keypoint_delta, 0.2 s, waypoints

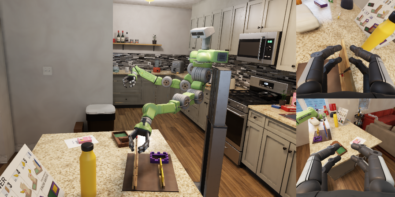R -163 343 1886, -26 38 -89, -96 1 28, 27, tips 18 -22 147, 18 21 146, -18 21 147, -18 -21 147. L -39 506 1012, -26 56 -79, -97 -15 21, 19, tips 18 18 146, 18 -17 145, -18 -17 145, -18 17 145. Base. Camera 1620, 1 24 97, 100 -4 0

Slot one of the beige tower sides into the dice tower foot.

R500500500504500498495500501i500500500m500501500r500500500 L500518495504501499495499501t500500500i500500501m500500501r500500501 B500500500
